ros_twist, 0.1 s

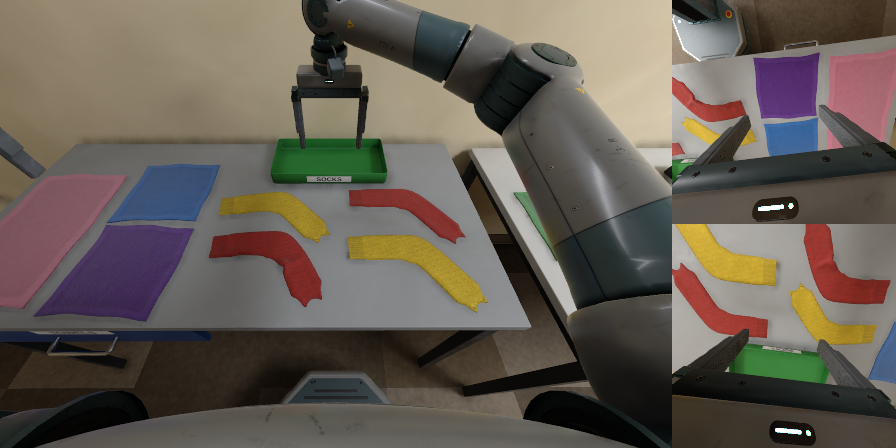R 670 15 1063, 0 0 -100, 0 100 0, 128. L 457 587 1149, 1 -2 -100, -3 100 -2, 128. Base. Head 0 52. Camera 131 3 1418, 62 0 -79, 0 -100 0

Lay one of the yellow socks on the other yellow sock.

right_twist: {linear: {x: 0.000, y: 0.000, z: 0.000}, angular: {x: 0.00, y: 0.00, z: 0.00}}
right_gripper: {position: 0.128}
left_twist: {linear: {x: -0.029, y: 0.058, z: -0.057}, angular: {x: -0.12, y: -0.04, z: 0.23}}
left_gripper: {position: 0.128}
cmd_vel: {linear: {x: 0.000, y: 0.000}, angular: {z: 0.00}}
head: {pan: 0.00, tilt: 0.00}
